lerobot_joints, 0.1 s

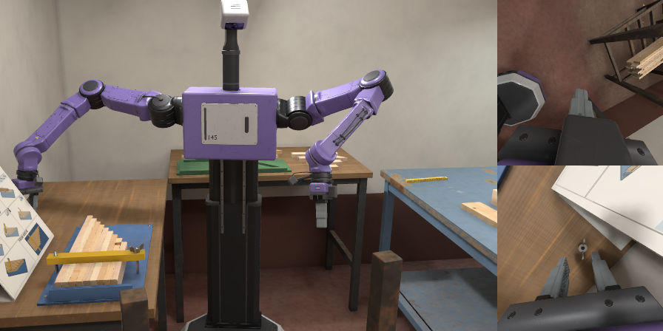R joints 57 114 86 89 89 57 -104, 248 -707 891, 11 -9 -99, 86 -49 14, 40. L joints 148 60 10 131 58 54 -58, 439 304 954, 33 3 -94, 89 -34 30, 0. Torso joints 814. Base. Camera 1846 132 1530, -96 -4 -27, -4 100 1
{"right_j1.pos": 56.6, "right_j2.pos": 113.7, "right_j3.pos": 86.2, "right_j4.pos": 89.1, "right_j5.pos": 89.3, "right_j6.pos": 56.5, "right_j7.pos": -103.9, "right_grip.pos": 42, "left_j1.pos": 147.9, "left_j2.pos": 60.1, "left_j3.pos": 10.3, "left_j4.pos": 131.2, "left_j5.pos": 57.5, "left_j6.pos": 53.7, "left_j7.pos": -58.1, "left_grip.pos": 0, "t1.pos": 813.8, "forward.pos": 0.0, "left.pos": 0.0, "turn_left.pos": 0.0}

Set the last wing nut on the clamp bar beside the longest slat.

{"right_j1.pos": 57.8, "right_j2.pos": 110.5, "right_j3.pos": 84.5, "right_j4.pos": 85.0, "right_j5.pos": 92.0, "right_j6.pos": 57.1, "right_j7.pos": -113.2, "right_grip.pos": 42, "left_j1.pos": 147.9, "left_j2.pos": 60.1, "left_j3.pos": 10.3, "left_j4.pos": 131.2, "left_j5.pos": 57.5, "left_j6.pos": 53.7, "left_j7.pos": -58.1, "left_grip.pos": 0, "t1.pos": 813.8, "forward.pos": 0.0, "left.pos": 0.0, "turn_left.pos": 0.0}
